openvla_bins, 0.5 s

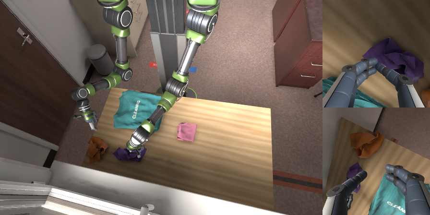R -420 109 1168, 8 59 80, -29 -76 58, 40, tips 0 -29 146, 12 28 147, -12 28 147. L -149 274 1203, 12 44 89, -92 39 -7, 0, tips 0 6 144, 12 -6 146, -12 -5 146. Base. Camera 2022, -11 -44 -89

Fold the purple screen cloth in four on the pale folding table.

128 128 128 128 128 128 81 128 128 128 128 128 128 128 128 128 131 126 134 135 150 176 61 128 135 129 128 122 128 128 121 128 128 128 128
